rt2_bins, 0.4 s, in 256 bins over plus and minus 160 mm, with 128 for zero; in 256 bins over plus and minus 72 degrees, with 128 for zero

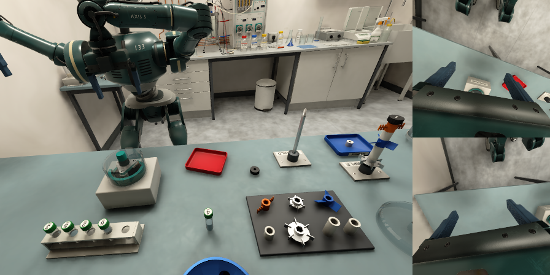R 350 -373 1083, 0 0 -100, 0 100 0, 110. L 416 12 1000, 0 0 -100, 0 100 0, 110. Base. Camera 1026 205 1203, -81 10 -57, 17 98 -7

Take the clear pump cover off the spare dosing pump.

0 128 128 128 128 128 128 0 128 128 128 128 128 128 0 159 83 118
